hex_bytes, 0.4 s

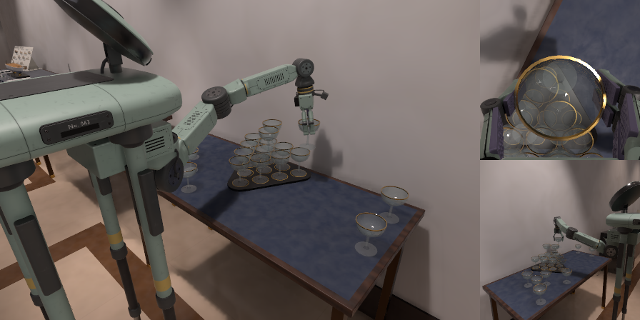R 277 457 1224, 17 98 -4, -25 0 -97, 87. Base. Camera 714, -1 44 90, 100 3 0

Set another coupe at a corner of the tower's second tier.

4DD61978E800800800577800800800
